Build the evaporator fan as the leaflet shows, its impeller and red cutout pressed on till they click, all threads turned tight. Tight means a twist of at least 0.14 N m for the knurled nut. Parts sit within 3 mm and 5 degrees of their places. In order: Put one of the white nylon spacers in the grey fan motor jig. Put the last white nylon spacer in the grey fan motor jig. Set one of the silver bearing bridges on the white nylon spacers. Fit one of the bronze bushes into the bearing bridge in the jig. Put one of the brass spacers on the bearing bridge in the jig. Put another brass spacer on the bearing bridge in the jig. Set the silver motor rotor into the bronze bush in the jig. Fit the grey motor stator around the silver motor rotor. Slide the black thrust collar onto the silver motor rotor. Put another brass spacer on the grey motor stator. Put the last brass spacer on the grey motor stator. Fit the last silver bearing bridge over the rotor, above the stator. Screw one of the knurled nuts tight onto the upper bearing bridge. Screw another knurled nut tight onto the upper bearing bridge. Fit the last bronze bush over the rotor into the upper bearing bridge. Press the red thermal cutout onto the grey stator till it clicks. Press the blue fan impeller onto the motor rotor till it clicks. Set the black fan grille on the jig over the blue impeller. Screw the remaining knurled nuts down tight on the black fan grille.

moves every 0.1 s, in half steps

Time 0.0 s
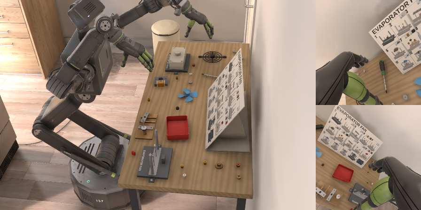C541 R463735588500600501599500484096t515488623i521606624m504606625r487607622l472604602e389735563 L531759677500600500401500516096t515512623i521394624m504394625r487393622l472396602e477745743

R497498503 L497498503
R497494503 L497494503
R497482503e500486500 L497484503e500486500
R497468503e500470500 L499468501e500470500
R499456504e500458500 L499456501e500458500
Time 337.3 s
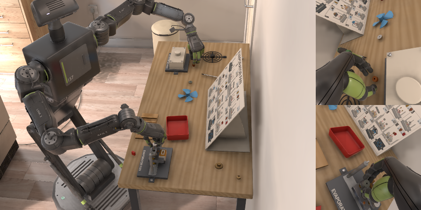C541 R476808548499600499588501547015t515531625i524562625m507561626r490540566l479539559e382774524 L528821716499600500463500593028t515475624i523432625m506432625r490460566l478461560e453746744

R499496499501446499500t500501500i500501501m500499500
R497498500501522499500t500508497i499498499m500498498r500500499l500500499
R496498499499576499500t501515496i499496498m499497498r500500497l500500497
R494498500499594499500t501513496i499495498m499496498l501500497
R496496502501598499500t502512496i499494498m499494497r500500497e502522510
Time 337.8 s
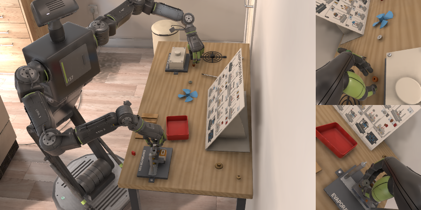C541 R476808547499600499598501519012t514534624i523561625m506560625r490540564l479539557e381775523 L528821716499600500463500593028t515475624i523432625m506432625r490460566l478461560e452746744

R499496501501606499500t503513496i499492498m500493497r500500497l501501497
R500496503500612500500t503513496m500492497r500500497
R500496503499614499500r500500497l500500498
R499498501499590499500t503515495r500500497l500500498
R499498501499544499500
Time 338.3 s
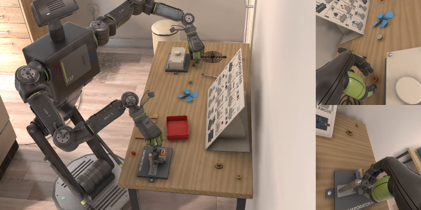C541 R476808548500600500570500429011t514533624i524560625m506559625r491540559l479540553e390780532 L528821716499600499463500593028t515475624i523432625m506432625r490460566l478461560e452746744

hold
Rt504515495m500494497r500501498l500501498
hold
Rt502508498i499497499m500497499r500500499l500500499
R499498501501502501500t499500500i500499500m499500500r500499501l500499501
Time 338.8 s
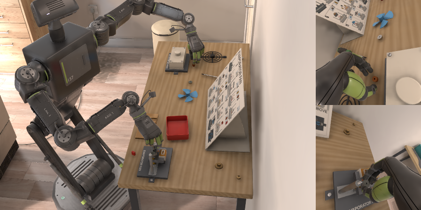C541 R476808548501600499569499427012t514533624i524560625m506559625r491540557l479541551e391780533 L528821716499600500463500593028t515475624i523432625m506432625r490460566l478461560e452746744

R499496501501476501500t500498500i500502500m500502500
R499496501500428503500t500496500i500504500m500504500
R496498499500396500500i500504500
R494498497500392500500
R497498497500394500500t501505500i500496500m500496500r499501508l501499507
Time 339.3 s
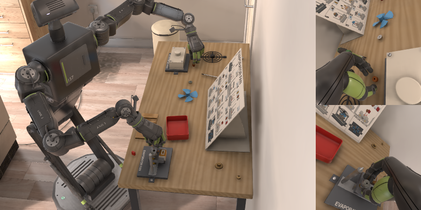C541 R476808548499600499600501492020t514529624i524565625m506563625r491539559l478540553e382778525 L528821716499600500463500593028t515475624i523432625m506432625r490460566l478461560e452746744

R499496499503400500500
R499498499503404500500i500495500
R499498499500404500500t501501500i500499500m501500500
R499498501501438499500t501507498i499497499m500498499r500500499l500501499
R497496500501514499500t501514495i499494497m500495497r500500497l500500497
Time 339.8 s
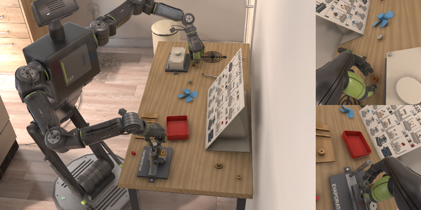C541 R477808548499600500581501558013t516532624i523560625m506560625r490540565l479539559e385774525 L528821716499600500463500593028t515475624i523432625m506432625r490460566l478461560e452746744

R494498500500572500500t500515495
R496496502499594499500t500516495i499494498m500495498r500500497l501500497
R499496501500598497500t502515495m500493497r500500497
R499496501500606497500l501501498e516522521
R499496501499610499500r500500497l500500498
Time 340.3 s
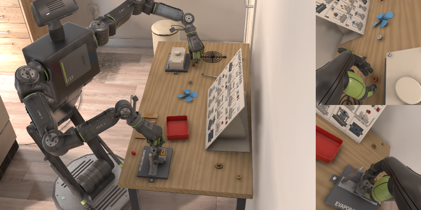C541 R476808548500600500596500473011t513534624i524560625m507560625r490540561l479540555e382778525 L528821716499600499463500593028t515475624i523432625m506432625r490460566l478461560e452746744

R499498501500614500500
R497498500499594499500t502508498i499496499m499496499r500500499l500500499
R497496500499552499500t500501500i500499500m500499500r500500501l500500501
R499496499499494501500t500498500i500502500m500502500
R497498497500436503500t500496500i500504500m501504500e467488467
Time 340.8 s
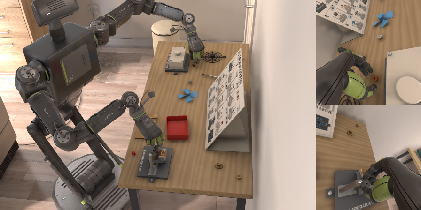C541 R477808548500600500577500436014t513532624i524561625m506562625r490540561l479539555e390781532 L528821716499600499463500593028t515475624i523432625m506432625r490460566l478461560e452746744

R497496497500400500500i500504500
R497496497500392500500
R499498499500394500500t502505500i500496500m499495500r500500505l500500505
R497498500500398500500t502505500m499495500
R497498500501402499500m499495500
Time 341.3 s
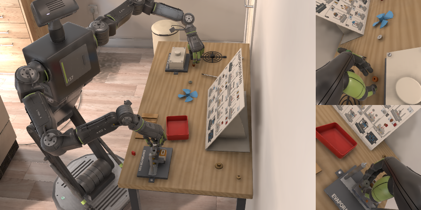C541 R476808548499600499596501527014t515532624i524561625m506561626r490540565l478539559e381776524 L528821716499600500463500593028t515475624i523432625m506432625r490460566l478461560e452746744

R499498499503404500500t501501500i499500500m500499500
R497498500501434499500t500508498i499497499m500497498r500501499l501500499
R497498500499506499500t500515495i499494498m500495497r500500497l501500497
R497498500500568500500
R497496500501592499500t499512496i500496498m500496498r500500497l501500497
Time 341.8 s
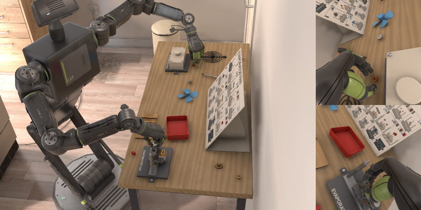C541 R476808548499600499592501540011t515534624i524560625m506560625r490540563l479539557e382775524 L528821716499600499463500593028t515475624i523432625m506432625r490460566l478461560e452746744

R497496500500598497500t501512496i499496498m500495498r500500497
R499496499499604499500t502514495i499495498m500493497l500500498e515522519
R500498500500610500500i498494498r500500497l500500498
R500498500501614499500l500500498
R497498500499598499500t501509497i499497499m500496498r500500499
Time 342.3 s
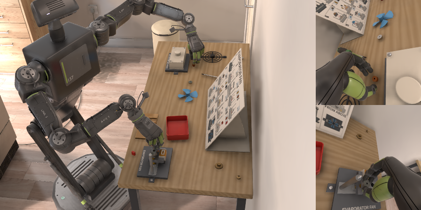C541 R476808548500600500585500447011t513534624i523559624m506560625r490540559l479539554e387780529 L528821716499600499463500593028t515475624i523432625m506432625r490460566l478461560e452746744

R497498500499556499500t501502500i501500500m500499500r500500501l500500501
R499496499500500500500t500498500i501502500m500502500
R497496497500442503500t501497500i500504500m500504500
R497496497500402503500t501498500i500504500r500500501e451482455
R497498497500390500500i500502500
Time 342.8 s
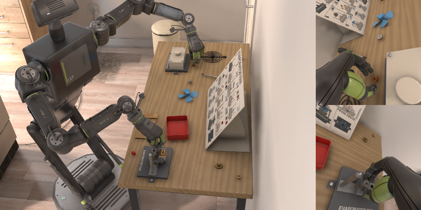C541 R476807548499600499595501469019t514530624i524563624m506564625r490540561l479539555e385779528 L528821716499600500463500593028t515475624i523432625m506432625r490460566l478461560e452746744

R497498497501394499500t501504501i500498501m500496501r500500506l500500505
R497498500501398499500m500496501
R499498501500402500500t501505500i500497500m500495500
R499498499500404500500t501503499i499500500m500499499
R497498500501426499500t500509497i499497499m500496498r500501499l500500499
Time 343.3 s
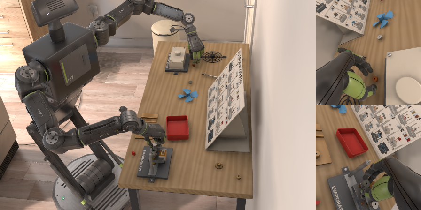C541 R476808548499600499583501556014t516532625i524562625m506561625r490540566l479539560e384774525 L528821716499600500463500593028t515475624i523432625m506432625r490460566l478461560e452746744

R497498500501498499500t500516495i499494498m500494497r500500497l500500497
R497498500500564500500t500519493i499492497m500493497l501500497
R497496500499592499500r500500497
R497496500500598497500i499494498m499492497r500500497l501501498e492518503
R500496500500604497500t502517494l500500498
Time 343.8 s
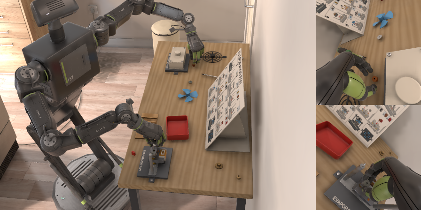C541 R476808548499600500600501497010t514535624i524560625m506561625r491540562l479540556e381777524 L528821716499600499463500593028t515475624i523432625m506432625r490460566l478461560e452746744

R500496500501610499500r500500497l500500498
R500496500499614499500r500500497l500500498
R500498500499600499500t502511497i499496499m500495498r500500499
R499498499499560499500t500503500i500499500m500499500r500500501l500500501
R497496497500508500500t501499500i500502500m500502500
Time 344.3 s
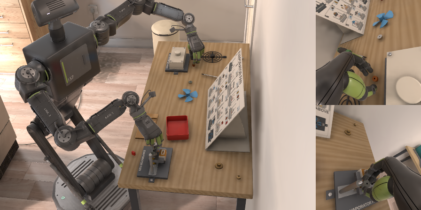C541 R477808548501600499570499428012t512533625i524559625m506561625r491540560l479540554e391780533 L528821716499600499463500593028t515475624i523432625m506432625r490460566l478461560e453746744

R497498497500446503500t501497500i500504500m500504500
R497498497500404503500t501497499i500505500m500504499r500500501
R496496499500392500500i500503500m500503500
R497496497500392500500t501501500i500498501m500496500r499500505l500499505
R499498499500396500500t501500501i500497501m500496501
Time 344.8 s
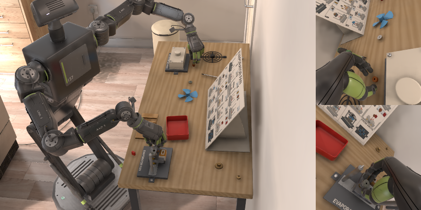C541 R476808547499600499600501505017t514530624i524563625m506563625r490540564l479539558e382778525 L528821716499600500463500593028t515475624i523432625m506432625r490460566l478461560e452746744

R497498500501400499500i500496500m500495500
R497498500503404500500t501502500i499499500m500499500
R497498500503422500500t501509497i499496498m500497498r500501499l501500499
R497498500501492499500t502515495i499493498m500494497r500500497l501500497
R497496500499560499500t502517494i499491497m500493496
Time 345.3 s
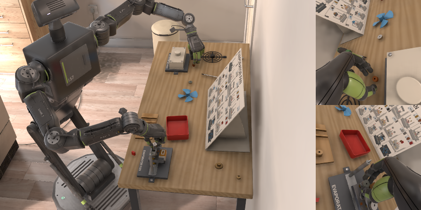C541 R477808548499600500587501550011t515533624i524560625m506559624r490540564l479539558e385775525 L528821716499600500463500593028t515475624i523432625m506432625r490460566l478461560e452746744

R494496500499590499500m500495498r500500497l501500497
R497496500500596497500t502515495r500500497l501501497
R499496501500602497500t502514496m500494498e512520516
R499496501500610500500r500500497l500500498
R499496501500614500500r500501497l500500498
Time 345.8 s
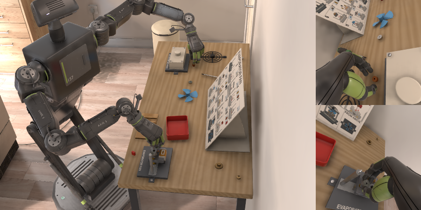C541 R476808548499600500591501459011t514533624i524560625m506559625r490540560l479540554e384779527 L528821716499600500463500593028t515475624i523432625m506432625r490460566l478461560e452746744

R499498501499604499500
R497498500499564499500
R497496500500524500500t504515495r500501498l500501498
hold
hold
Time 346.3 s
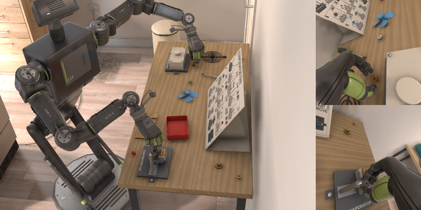C541 R476808548500600500569500427011t514533624i524560625m506559625r490541557l478541551e391781533 L528821716499600500463500593028t515475624i523432625m506432625r490460566l478461560e452746744

Rt503511497i499495498m500496498
R499498501500494500500t500503499i500498499m500499499
R499496501500454500500t499499500i500501500m500501500r500500501l500500501
R497496500500410500500t500497500i500503500m500504500
R496496499500392500500t500496500i500505500m500504500
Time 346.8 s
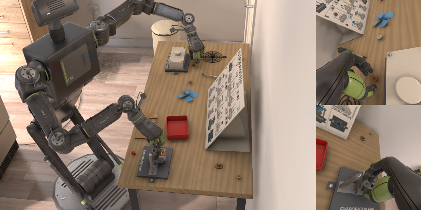C541 R476808548500600499593500464016t514531624i524562625m506562625r490541557l478541552e386780529 L528821716499600499463500593028t515475624i523432625m506432625r490460566l478461560e452746744

R497498497500392500500t501500500i499497500m500501500r500499509l501498508
R499498499500398500500t502506499i499497500m500497500r500499508l501498507
R497498500503402500500t502514497i499494499m500494499r500500504l501500503
R497498500503404500500t502518495i498493498m500492497r500500497l501500498
R499498499501412499500t501516495r500500497l501500497
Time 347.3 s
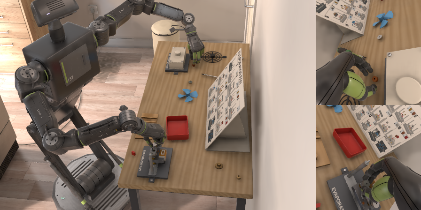C541 R476808548499600500589501545011t516534624i524560625m506560625r490540563l479539557e383776525 L528821716499600500463500593028t515475624i523432625m506432625r490460566l478461560e452746744

R499498501499474499500i499493498m500493497r500500497l500500498
R499498501500548500500t499515495r500500497l500500498
R497498500500588500500m499494498l500500498
R497498500500598500500r500500497l500501498
R497498500499600499500
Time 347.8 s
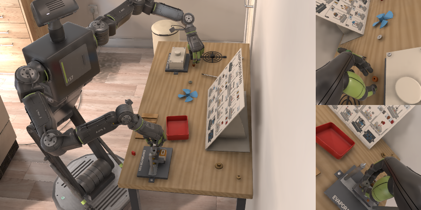C541 R476808548499600500599501512010t514534624i524559625m506560625r491540559l479539554e381777524 L528821716499600499463500593028t515475624i523432625m506432625r490460566l478461560e452746744

R499498499499604499500t502515495m500493497r499501498l500501498
R499498499500608497500
R497498500500610497500t502513496i499495498m500494497r500501499
R497498500500578500500t501505498i499498499m500498499e550500538
Rt500499500i500501500m500501500r501499501l500500501
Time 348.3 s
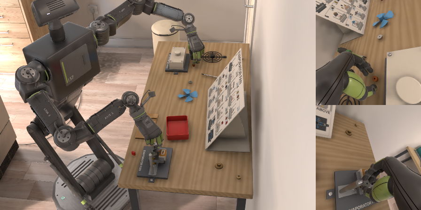C541 R477808548500600500569500428012t514533624i524559625m506561625r490541557l479540552e391780532 L528821716499600499463500593028t515475624i523432625m506432625r490460566l478461560e452746744

R497498497499468501500t500497500i500503500m500503500r500499501
R496498499499416501500t500496500i500505500m500504500
R494498497500394500500i500504500
R497498497501392501500t501502501i500499501m500499501r500500504l501499504
R499498499501394501500t502505501m500496501r500500508l501499507
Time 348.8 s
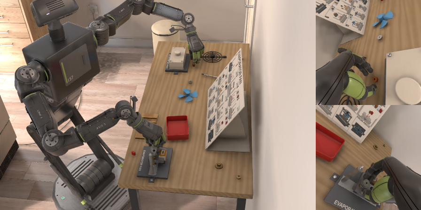C541 R476808548499600499600501497018t514530624i524563626m506564625r491540560l479540555e382777525 L528821716499600500463500593028t515475624i523432625m506432625r490460566l478461560e452746744

R500498500501398499500i500496500m500495500
R499498501501402499500t501503499m500498499
R497496500501406499500t500509497i499496498m500497498r499500500l500500499
R497496500501460499500t500515495i499493498m500495498r500500497l500500497
R497496500501536499500t500518494i498492498m500492497
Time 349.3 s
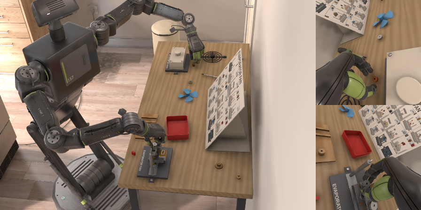C541 R476808548499600500583501555012t516533624i524559625m506561625r490540564l479539557e385774525 L528821716499600500463500593028t515475624i523432625m506432625r490460566l478461560e452746744

R497496500501584499500i499493498m500493497r500500497l501500497
R497496500500596497500t501518494m500492497r500500497
R499496499499600499500l501501498
R499496499500608500500r500500497l500500498e527520524
R500496500501612499500
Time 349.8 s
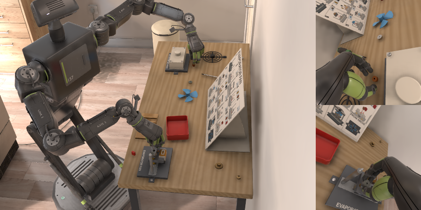C541 R476808548499600500597501477010t513534624i524559625m507561625r490540560l479540554e383778525 L528821716499600499463500593028t515475624i523432625m506432625r490460566l478461560e452746744

R500498500499612499500t503515495m499492497l500500498
R497498500499582499500t502507498i499498499m500497498l500501500
Rt501500500i500501500m500501500r500500501l500500501
R497498497500476500500t500497500i500503500m500503500
R497496497500422503500t500496500i500505500m500504500
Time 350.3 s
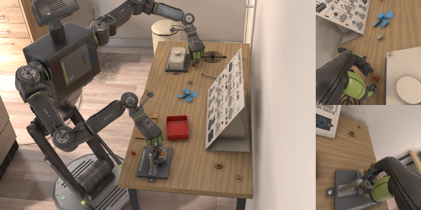C541 R476808548500600500580500440015t513531624i524561625m506563625r491540560l479540554e390780531 L528821716499600499463500593028t515475624i523432625m506432625r490460566l478461560e452746744

R497496497500396503500t501495500i500506500m500505500r500500502l501500502e450482457
R497496497500390500500t502498500i500502500m500501500r500500504l500500505
R499498499501394499500t502506500i499496500m500495500r499501506
R500498500501400499500t501506500i499496500m500495500
R499498501501402499500t500505500i500496500m500495500
